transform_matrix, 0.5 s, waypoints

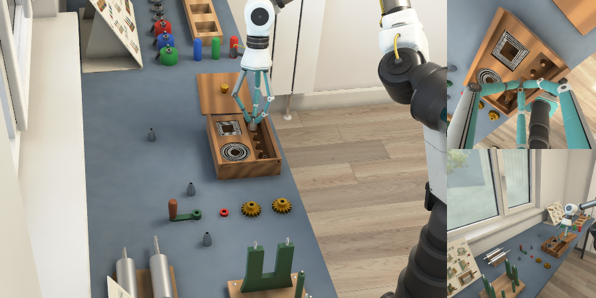R 204 -553 92, 17 24 -96, -96 28 -10, 10, tips 0 -12 198, 8 5 198, -11 6 199. Base. Camera 1167 669 1287, -44 -62 -64, -83 56 3
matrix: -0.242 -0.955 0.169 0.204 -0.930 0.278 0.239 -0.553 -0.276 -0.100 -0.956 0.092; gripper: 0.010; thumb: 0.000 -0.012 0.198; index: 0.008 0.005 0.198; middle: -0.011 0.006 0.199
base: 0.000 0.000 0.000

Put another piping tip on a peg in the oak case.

matrix: -0.232 -0.960 0.159 0.189 -0.932 0.266 0.245 -0.552 -0.278 -0.091 -0.956 0.085; gripper: 0.000; thumb: 0.000 -0.002 0.195; index: -0.001 0.000 0.194; middle: 0.002 -0.005 0.193
